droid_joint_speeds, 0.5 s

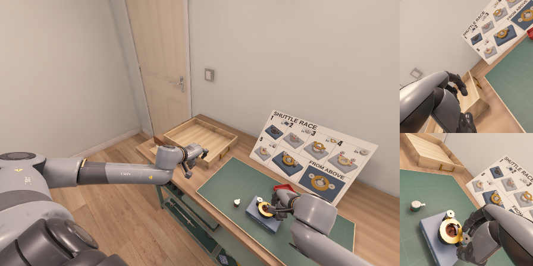R joints 45 53 -70 120 25 -66 70, 526 -57 877, -1 1 -100, 97 25 -1, 30, tips 17 24 123, 26 70 124, 6 70 124, -13 40 67. L joints 8 85 -39 122 4 -34 72, 558 304 926, 34 6 -94, -92 21 -32, 20, tips 17 -21 108, 26 -72 109, 6 -44 75, -13 -40 66. Torso joints 667. Camera 126 44 1439, 71 41 -57, 50 -87 0

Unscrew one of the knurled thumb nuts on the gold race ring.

[-0.03, -0.45, 0.06, -0.19, -0.19, -0.93, 0.91, 0.75, 0.000, 0.010, 0.000, 0.000, -0.008, 0.000, 0.000, -0.009, 0.000, 0.000, 0.000, 0.000, 0.00, 0.00, 0.00, 0.00, 0.00, 0.00, 0.00, 0.79, 0.000, 0.000, 0.000, 0.000, 0.000, 0.000, 0.000, 0.000, 0.000, 0.000, 0.000, 0.000, 0.000]
